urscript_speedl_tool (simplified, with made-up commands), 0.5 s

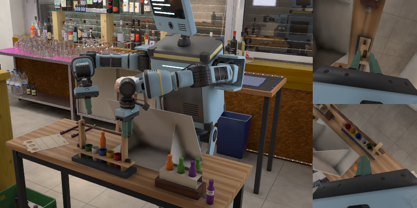R -317 560 1604, 19 88 -44, -91 -1 -41, 0. L -117 590 1412, -1 100 0, -52 -1 -85, 25. Base. Camera 791, 0 31 95, 100 -1 0

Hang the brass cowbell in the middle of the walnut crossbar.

right: speedl(in_tool([-0.197, -0.051, -0.006, -0.02, -0.79, -0.34]), a=5)
right: rq_move(162)
left: speedl(in_tool([0.148, 0.014, -0.078, 0.00, 0.00, 0.00]), a=5)
left: rq_move(117)
set_base([0.000, 0.000, 0.000])
